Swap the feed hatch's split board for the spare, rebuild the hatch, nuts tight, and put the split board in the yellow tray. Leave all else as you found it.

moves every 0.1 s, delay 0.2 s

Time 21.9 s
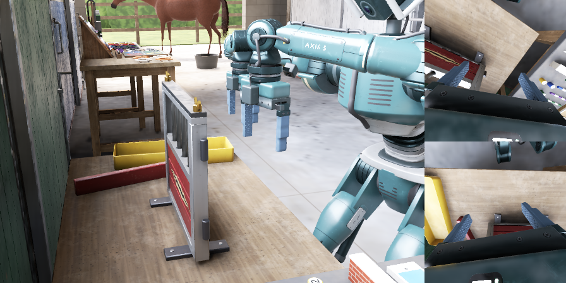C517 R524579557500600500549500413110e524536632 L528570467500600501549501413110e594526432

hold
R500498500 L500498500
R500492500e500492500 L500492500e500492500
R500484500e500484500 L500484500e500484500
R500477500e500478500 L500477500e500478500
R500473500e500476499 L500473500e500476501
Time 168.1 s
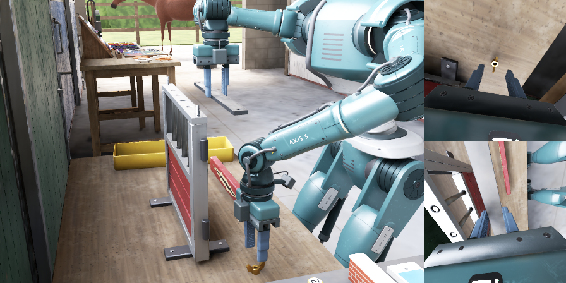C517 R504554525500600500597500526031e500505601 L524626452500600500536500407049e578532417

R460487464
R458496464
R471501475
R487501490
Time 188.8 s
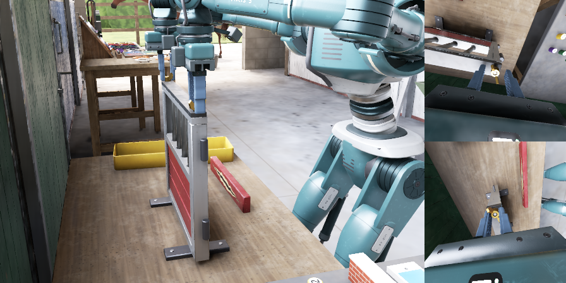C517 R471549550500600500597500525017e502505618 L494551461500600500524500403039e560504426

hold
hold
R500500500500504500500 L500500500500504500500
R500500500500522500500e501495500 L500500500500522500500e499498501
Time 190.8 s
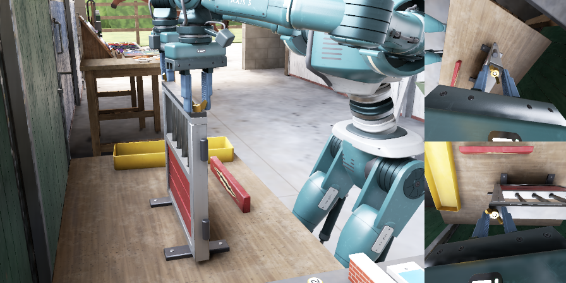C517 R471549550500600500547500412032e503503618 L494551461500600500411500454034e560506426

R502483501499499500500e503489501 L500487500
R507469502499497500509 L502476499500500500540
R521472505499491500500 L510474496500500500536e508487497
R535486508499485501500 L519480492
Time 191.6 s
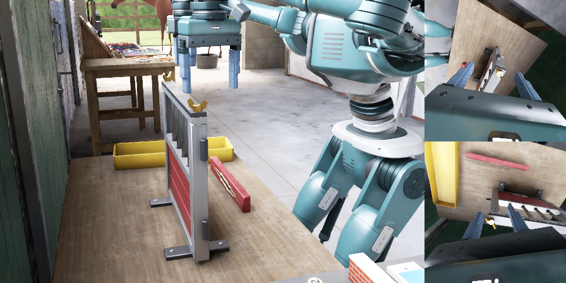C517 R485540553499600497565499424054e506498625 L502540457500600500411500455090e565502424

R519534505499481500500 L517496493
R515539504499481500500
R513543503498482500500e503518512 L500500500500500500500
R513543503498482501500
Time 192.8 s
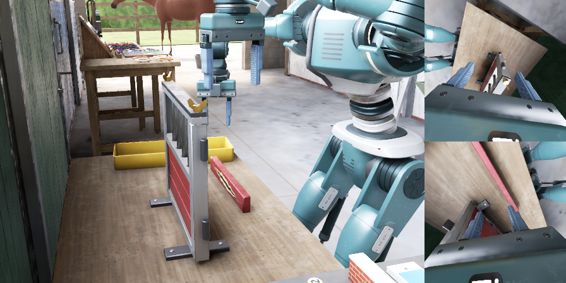C517 R506587558501599489600498493054e510521639 L511537454500600500411500455090e574502418

R514542504499482501500
R513539503498483500500
R508525502499489500500
R503509501
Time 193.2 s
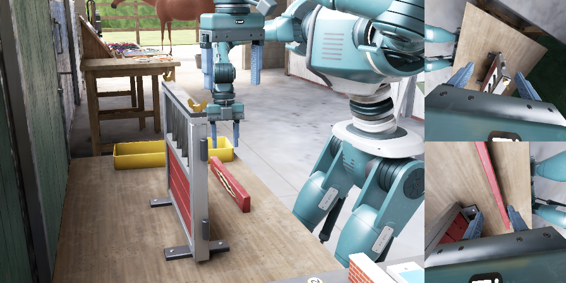C517 R512604560503599487598500519054e511528640 L511537454500600500411500455090e574502418

hold
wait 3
R499499500
hold
hold
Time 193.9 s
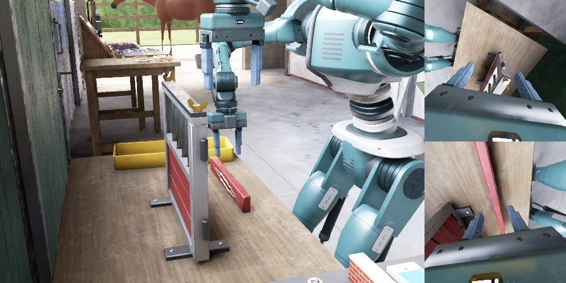C517 R513609560504599487597500526054e512531639 L511537454500600500411500455090e574502418

hold
R500519500
R500539501
R501546501
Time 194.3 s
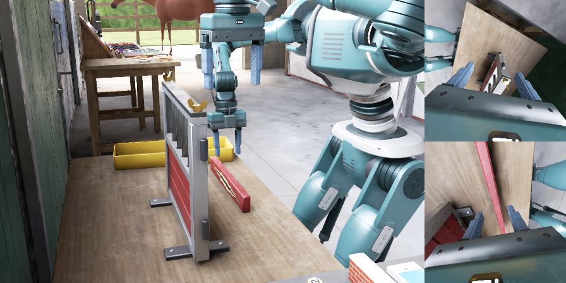C517 R513609560503599487597500525054e512531639 L511537454500600500411500455090e574502418

R500541501e500518491
R501536500e499515490
R500531500
R500518500
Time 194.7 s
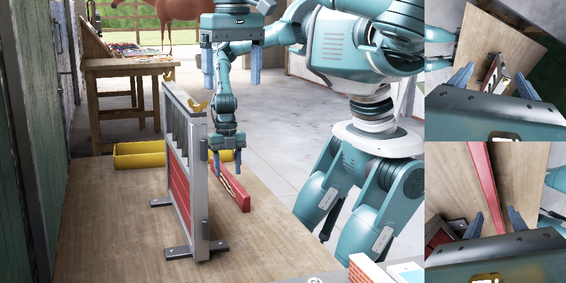C517 R513627561504599487597500525054e512539636 L511537454500600500411500455090e574502418

hold
R500500500
R500500500500499500460
R500500500500499500460
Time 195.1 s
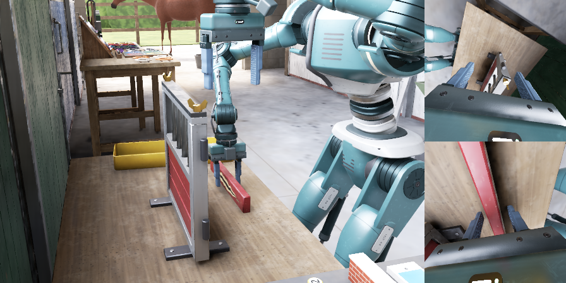C517 R513633560504599487597500525054e512542634 L511537454500600500411500455090e574502418

R500500500500500500460
R500500500500500500460
hold
hold
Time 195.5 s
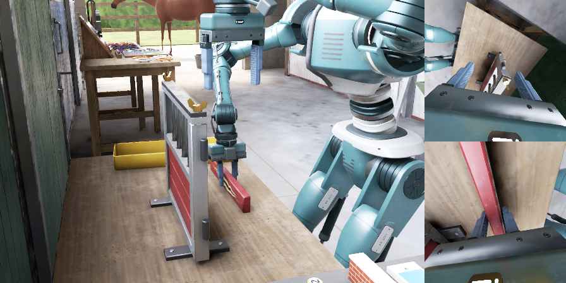C517 R513633560504599487597500526027e512542634 L511537454500600500411500455090e574502418

R500498500
R500486500
R500475500
R500480499
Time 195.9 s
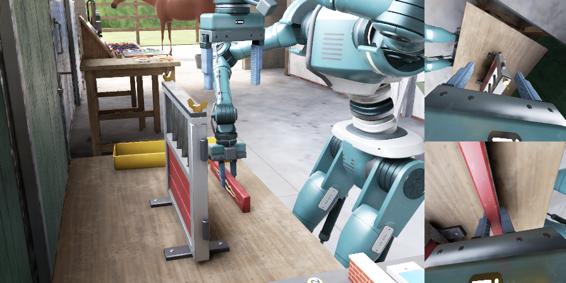C517 R513633561504599487597500526022e512542634 L511538454500600500411500455090e574502418

R500491500
hold
hold
R499481500500501500500
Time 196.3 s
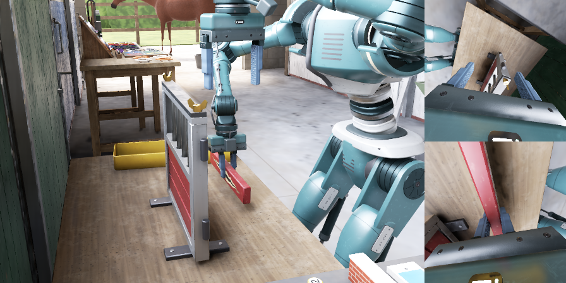C517 R513626561504599487597500526022e512539636 L511538454500600500411500455090e574502418

R498465502500502500500
R494465514500507500500
R490478527500513500500
R487488535500518500500 L500500500
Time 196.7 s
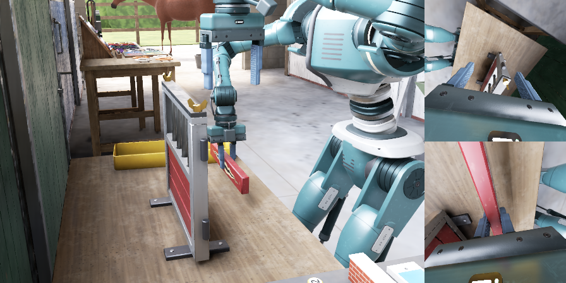C517 R513617561503599487597500524022e512536638 L511537454500600500411500455090e574502418

R486493537500519500500
R486495537500518500500e524488528
R487496537500518500500e524488525
R486496538500519501500e525489523
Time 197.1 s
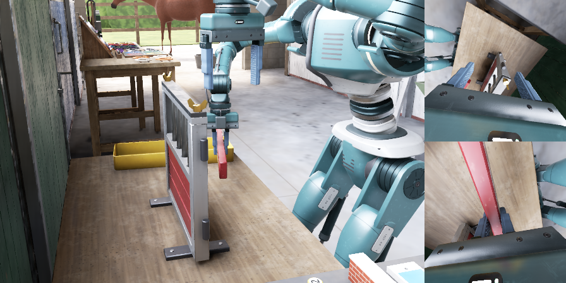C517 R507613576500599486600500499022e520530651 L511538454500600500411500455090e574502418

R486496538501519501500
R485496536501519500500
R484496534500518500500
R482497532500518500500
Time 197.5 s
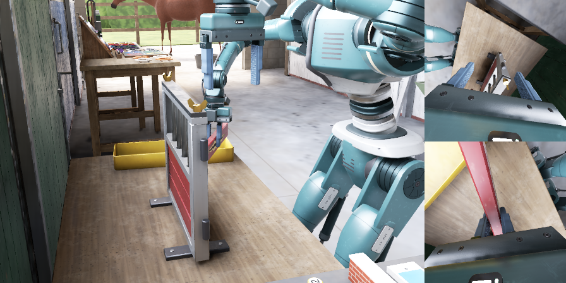C517 R501611591496599487596500472022e531526660 L511537454500600500411500455090e574502418

R481499531500519500500
R479500528500519500500
R477500525500519501500
R476500523501518501500
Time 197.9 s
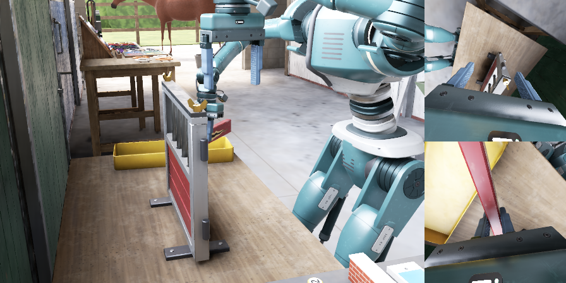C517 R493611605493599488585500447022e538524665 L511538454500600500411500455090e574502418

R475501522501518500500
R475501521500518500500
R475501521500518500500
R476501522500519501500
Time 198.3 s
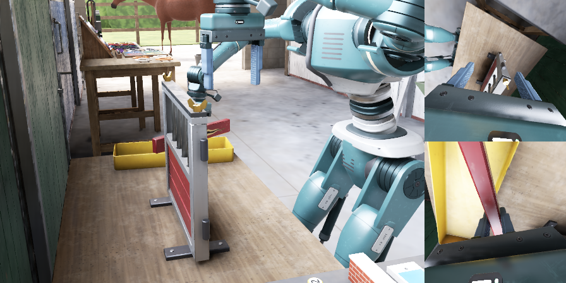C517 R482611614490599491568500426022e538524666 L511538454500600500411500455090e574502418

R475501522500519501500
R475501521500518500500
R475501521501518500500
R476501522501519501500e489501493
